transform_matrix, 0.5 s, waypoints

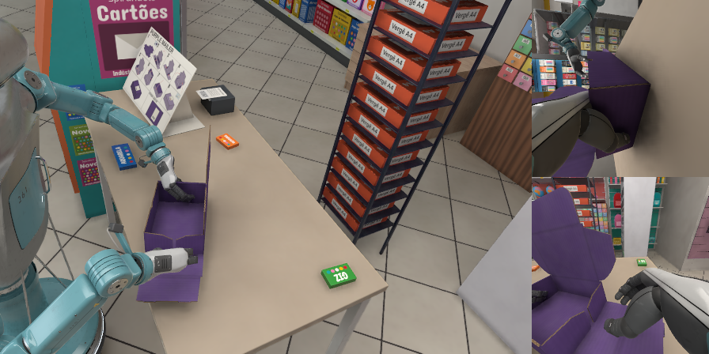R 522 -184 120, 3 67 -74, 100 -2 3, 38, tips 15 20 124, 21 73 125, 4 74 125. L 554 121 28, 71 -11 -70, 1 99 -14, 5, tips 11 -37 124, 21 -56 124, 5 -57 125. Base. Camera 567 -792 897, 19 74 -64, 98 -13 13
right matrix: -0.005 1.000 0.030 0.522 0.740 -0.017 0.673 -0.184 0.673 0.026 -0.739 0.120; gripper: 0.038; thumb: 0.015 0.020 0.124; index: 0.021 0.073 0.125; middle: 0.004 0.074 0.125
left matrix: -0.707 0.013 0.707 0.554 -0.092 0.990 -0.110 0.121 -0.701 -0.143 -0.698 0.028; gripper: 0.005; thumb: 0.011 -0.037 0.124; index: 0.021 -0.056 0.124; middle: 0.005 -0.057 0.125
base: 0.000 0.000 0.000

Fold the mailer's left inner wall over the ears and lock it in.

right matrix: -0.318 0.944 -0.085 0.512 0.766 0.309 0.564 -0.291 0.558 0.114 -0.822 0.105; gripper: 0.039; middle: 0.004 0.073 0.126
left matrix: -0.698 0.015 0.716 0.555 -0.108 0.986 -0.126 0.122 -0.708 -0.165 -0.686 0.022; gripper: 0.000; thumb: 0.016 -0.051 0.119; index: 0.020 -0.051 0.122; middle: 0.005 -0.052 0.123
base: 0.000 0.001 0.000
